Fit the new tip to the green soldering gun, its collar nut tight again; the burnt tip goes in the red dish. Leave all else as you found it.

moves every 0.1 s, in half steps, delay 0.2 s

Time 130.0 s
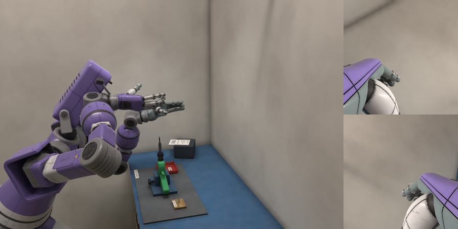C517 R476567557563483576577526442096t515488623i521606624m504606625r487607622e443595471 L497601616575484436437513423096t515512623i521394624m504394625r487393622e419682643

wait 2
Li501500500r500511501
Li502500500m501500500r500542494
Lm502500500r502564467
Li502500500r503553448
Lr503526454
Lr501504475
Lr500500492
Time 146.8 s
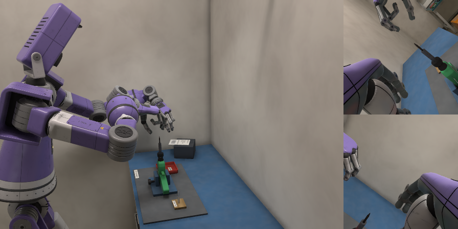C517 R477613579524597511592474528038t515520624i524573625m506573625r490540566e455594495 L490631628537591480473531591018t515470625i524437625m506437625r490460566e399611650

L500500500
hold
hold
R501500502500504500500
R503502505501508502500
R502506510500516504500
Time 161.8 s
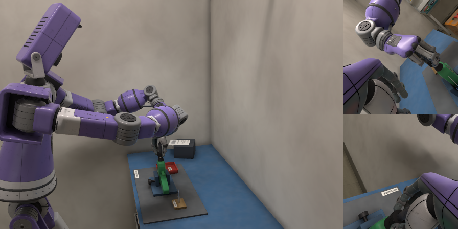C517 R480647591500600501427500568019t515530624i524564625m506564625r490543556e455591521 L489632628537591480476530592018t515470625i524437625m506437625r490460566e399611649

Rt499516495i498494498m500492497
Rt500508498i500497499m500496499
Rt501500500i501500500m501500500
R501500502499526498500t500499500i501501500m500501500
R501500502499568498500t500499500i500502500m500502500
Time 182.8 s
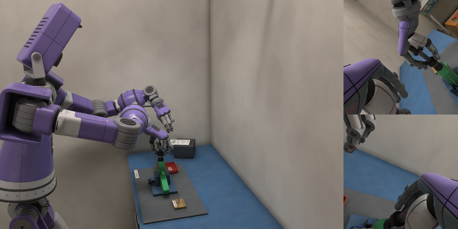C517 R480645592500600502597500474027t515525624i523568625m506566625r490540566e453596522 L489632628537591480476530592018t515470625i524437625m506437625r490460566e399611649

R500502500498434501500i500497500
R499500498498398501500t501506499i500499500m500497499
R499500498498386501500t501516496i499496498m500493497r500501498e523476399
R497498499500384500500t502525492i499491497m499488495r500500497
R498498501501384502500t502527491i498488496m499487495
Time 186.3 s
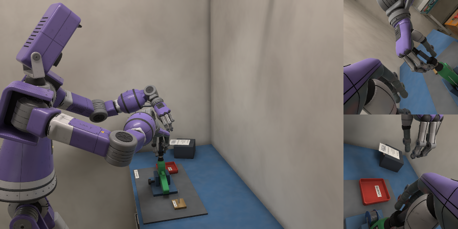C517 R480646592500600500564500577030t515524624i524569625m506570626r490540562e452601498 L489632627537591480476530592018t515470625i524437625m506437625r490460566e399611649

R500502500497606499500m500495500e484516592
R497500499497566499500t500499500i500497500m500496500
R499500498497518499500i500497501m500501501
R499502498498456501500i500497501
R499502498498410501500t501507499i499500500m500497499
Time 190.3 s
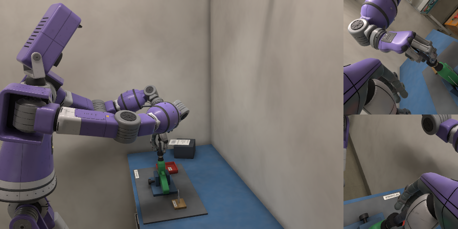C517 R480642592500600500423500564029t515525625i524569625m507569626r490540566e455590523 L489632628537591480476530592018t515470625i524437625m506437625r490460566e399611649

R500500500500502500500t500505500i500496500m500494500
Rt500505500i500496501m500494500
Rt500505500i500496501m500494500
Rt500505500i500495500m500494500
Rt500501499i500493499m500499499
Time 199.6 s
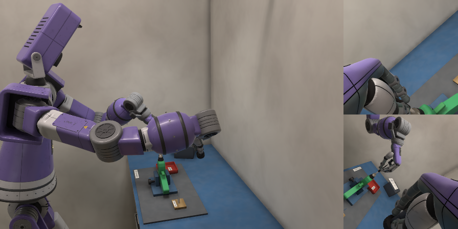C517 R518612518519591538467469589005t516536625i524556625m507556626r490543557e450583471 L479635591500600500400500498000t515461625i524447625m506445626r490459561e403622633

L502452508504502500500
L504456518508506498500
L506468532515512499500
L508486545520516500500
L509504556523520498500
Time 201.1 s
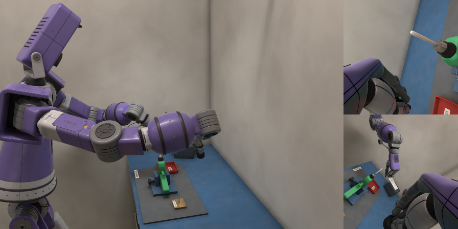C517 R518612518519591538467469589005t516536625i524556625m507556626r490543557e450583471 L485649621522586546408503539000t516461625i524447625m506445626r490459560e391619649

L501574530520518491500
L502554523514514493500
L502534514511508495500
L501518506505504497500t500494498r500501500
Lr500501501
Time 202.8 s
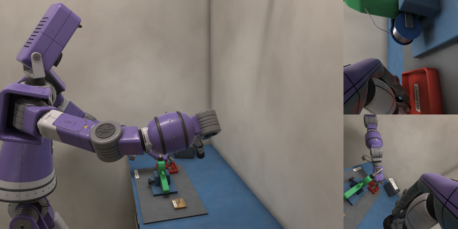C517 R518612518518591538467469589005t516536625i524556625m507556626r490543557e450583471 L487679631539571559417500556000t516461625i524447625m506445626r490459560e383626647

L500504500t500498499i500499500m500500499r500500502
Lt500505499i500493500m500494499r500501504
Lt499510500i500490500m500491500r500501505
Lt499510500i500490500m500491500r500501504
hold
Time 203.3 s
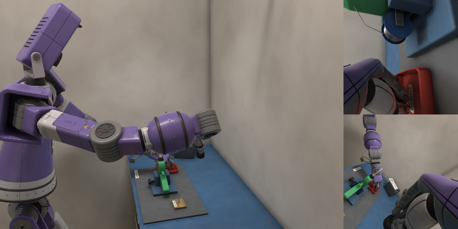C517 R518612518519591538467469589005t516536625i524556625m507556626r490543557e450583471 L487682631539571559417500555002t516461624i524445625m506444625r490459562e382627646

Lm500498500
hold
hold
hold
hold
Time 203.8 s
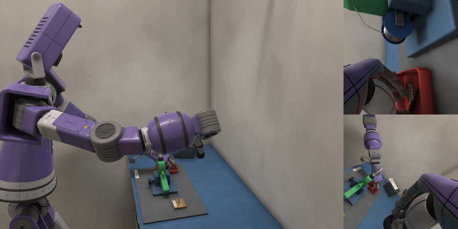C517 R518612518519591538467469589005t516536625i524556625m507556626r490543557e450583471 L487682631539571559417500556021t515471624i524435625m506435625r490460566e383627646

L500492500t500499500
L500480500t501495499i499502499m500503499r500500499
L501462497497500499500t500498500i500502500m500502500r500500501
L503450492495498498500t500497500m500502500r500499500
L506438484488496499500t500496499i500502500m500501499r500499498
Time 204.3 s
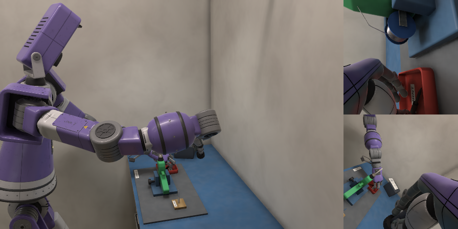C517 R518612518519591538467469589005t516536625i524556625m507556626r490543557e450583471 L487680632539571559417500555020t515470624i524435625m506436625r490460566e382626646

L509434472481494498500t500501500i500501500m500499500r499500500
Rt498507497 L513432461473492495500m500499500r500500501e514486507
L515436453468492493500i500499500m500499501
L518438449466490494500
L519440447463490493500
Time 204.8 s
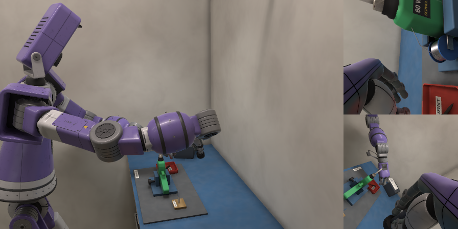C517 R518612518519591538467469589005t515536625i524555625m507556626r490543557e450583471 L489664625539577550415510551016t515468624i524437625m506437625r490460566e384623649

L517440448463490493500
L516442450463490493500
L518438449463490493500
L517442448464490495500
Rt500507498i499498499 L516446446467490496500
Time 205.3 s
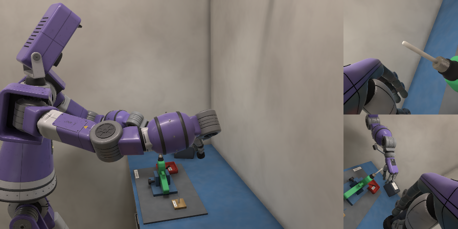C517 R518612518518591538467469589005t515536624i524555625m507556625r490543557e450583471 L493649611540588527412529537018t515469624i524437625m506437625r490459566e389624646

L516452444467490496500
L514466436471488500500
L511488426479488508500
L511512415488488517500
L509530407493490523500
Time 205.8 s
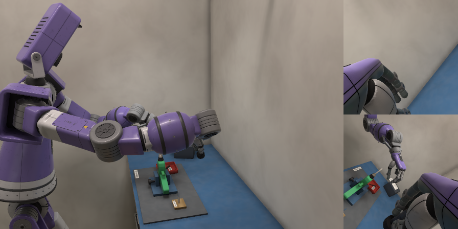C517 R518612518519591538467469589005t515536624i524555625m507556625r490543557e450583471 L497636595541591503410540518018t515469624i524437625m506437625r490459566e395627636

L508540401497490526500e550496419
L507546402498490528500e548490415
L506548400498488529500e546486410
L506550400498490529500e546474414
L506550413498492523500e542466440
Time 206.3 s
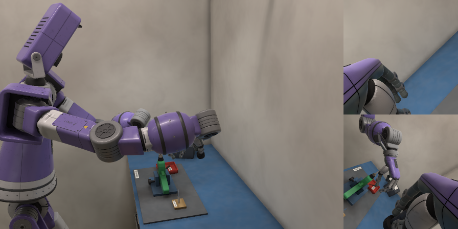C517 R518612518519591538467469589005t515536624i524555625m507556625r490543557e450583471 L499644571522598500403522506018t515469624i524437625m506437625r490459566e407627616

L506552433500492518500e534464460
L503552459500494513500e524474475
L501544475499498507500e515482489
L501536488e506490499
L501522497e502496504
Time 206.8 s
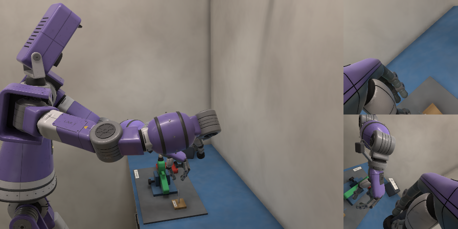C517 R518612518518591538467469589005t515536624i524555625m507556625r490543557e450583471 L499658551501600500400501498018t515469624i524437625m506437625r490459566e417619600

L498514501e500498504
L500504500e502500504
hold
hold
hold
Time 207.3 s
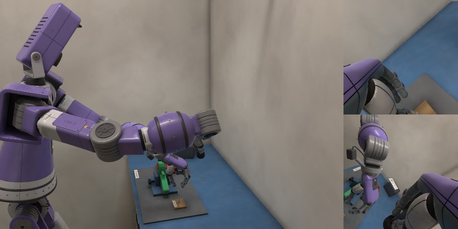C517 R518612518519591538467469589005t515536624i524555625m507556625r490543557e450583471 L499663549500600500400500498018t515469624i524437625m506437625r490459566e418618600

hold
L498510501
L496524502e500500504
L496544500e503496507
L498556501e507492506
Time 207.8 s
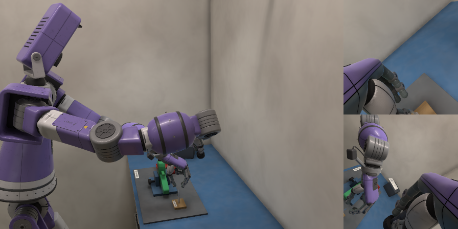C517 R518612518519591538467469589005t515536624i524555625m507556625r490543557e450583471 L499664549500600500400500498018t515469624i524437625m506437625r490459566e418618600

L500554500e506492499
L500544500e505492497
L499530498e505492497
L500518500e504494498
Le502498499
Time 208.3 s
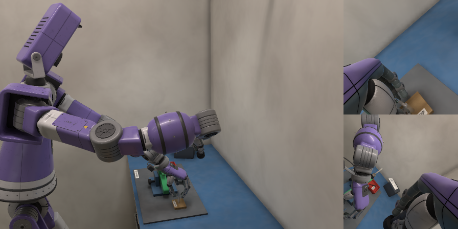C517 R518612518519591538467469589005t515536624i524555625m507556625r490543557e450583471 L498676550500600500400500498018t515469624i524437625m506437625r490459566e419616601

hold
hold
Lt500498500i500502500m500503500
Lt500496500i500504500m500505500
Lm500505499
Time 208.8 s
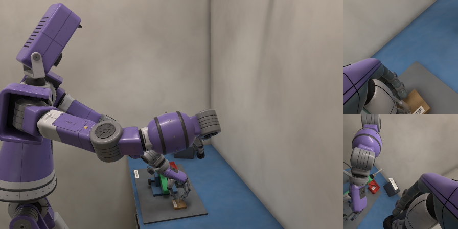C517 R518612518518591538467469589005t515536624i524555625m507556625r490543557e450583471 L498679549500600500400500498018t515469624i524437625m506437625r490459566e420616601

Lt500496500i500504500m500506499
Rt501507498i500499500 Lt500497500i500504500m500505500
Lt500497500i500504500
Lt500497500i500505500m500504500
Lt500497500i500505500m500505500
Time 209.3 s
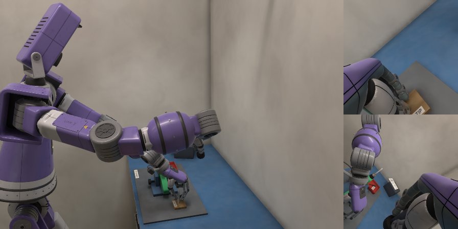C517 R518612518519591538467469589005t515536624i524556625m507556625r490543557e450583471 L498678550500600500400500498006t515464624i524442625m506445625r490459566e420616601

Lt500501500i500505500
Lt500497499i499501499m500501499r500500499
Lt501493498i499501499m500501498r500500497
hold
Lt500493498i500503499m500502499r500500497
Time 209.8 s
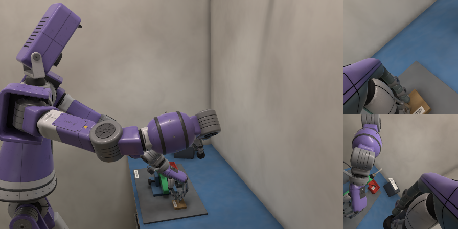C517 R518612518519591538467469589005t516536624i524556625m507556625r490543557e450583471 L498678550500600500400500498002t515464624i524446625m506448625r490459566e420616601

Lm500503499r500500497
Rt498507498i499498499 Li499504499
Lt500495499r500500497
L500494500
L500486500e509488509
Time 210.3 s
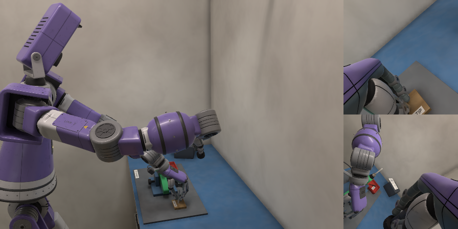C517 R518612518519591538467469589005t516536624i524556625m507556625r490543557e450583471 L498679550500600500400500498000t515462624i524446626m507447625r490459561e419616601

L500472500r500499499e515476517
L499460503e518470525
L495446509499498498500e513474536
L491436518497500495500e505480548
L487424528498500490500e498484561
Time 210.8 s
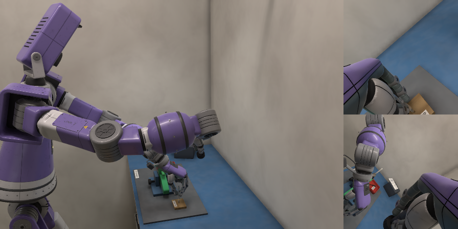C517 R518612518518591538467469589005t515535624i523556625m507556625r490543557e450583471 L498672550501600500400501498000t515462624i524446626m507448625r490458559e422612604

L480416538498500486500e492484572
L475412545497500484500e487484579
L474408552496500482500e483480581
L475408554496500482500
L473414555497500484500
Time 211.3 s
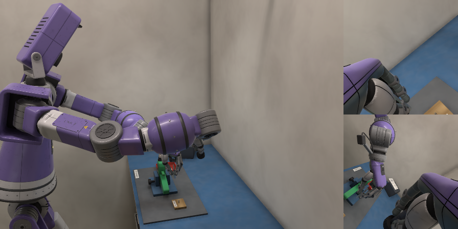C517 R518612518518591538467469589005t515535624i523556625m507556625r490543557e450583471 L494651559513599497401513498000t515462624i524446626m507448625r490458559e421607621

L471418560
L472428566501500502500
L469442574502500514500e480454560
L469454579504500522500e480450556
L471470575506500526500
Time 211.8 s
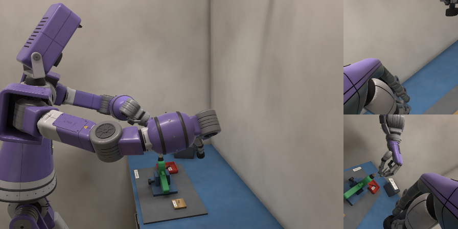C517 R518612518518591538467469589005t515535624i523556625m507556625r490543557e450583471 L487630574521598495402521497000t515462624i524446626m507448625r490458559e415601639

L476486562506500526500
L483502543503500521500
L490510527502500513500
L495514513
L499512503501500502500
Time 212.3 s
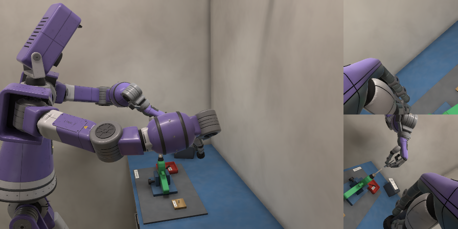C517 R518612518519591538467469589005t515535624i523556625m507556625r490543557e450583471 L480625591501600499400501498000t515462624i524446626m507448625r490458559e411592650

L500508500
hold
hold
hold
L500502500499500498500
L498504501497500495500
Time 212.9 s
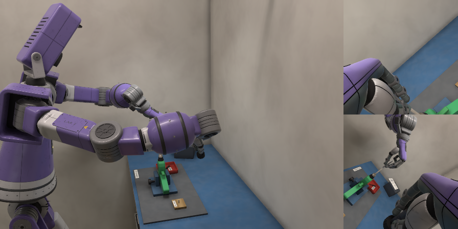C517 R518612518519591538467469589005t515535624i523556625m507556625r490543557e450583471 L480627592500600500400500498000t515462624i524446626m507448625r490458559e410593651

L499506503497500493500
L499506503497500495500
L499508503498500496500
L500510500
L500512500
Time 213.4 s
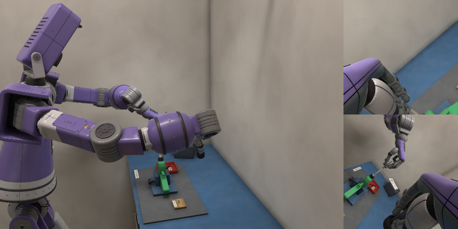C517 R518612518519591538467469589005t515535624i523556625m507556625r490543557e450583471 L479628592504600498400504498000t515462624i524446626m507448625r490458559e408595652

L500512500
hold
Lt500494498i500502499m500502500
hold
hold
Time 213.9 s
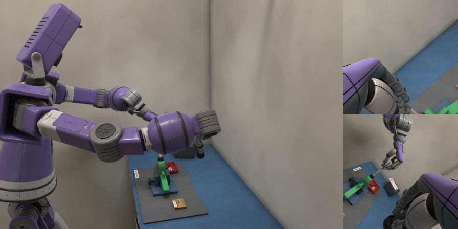C517 R518612518519591538467469589005t515535624i523556625m507556625r490543557e450583471 L479631592504600497400504498000t515462624i524446626m507448625r490458559e407596652

L500504500
L500510500
L500518500
L500520500
L500518500i499503499m499503498
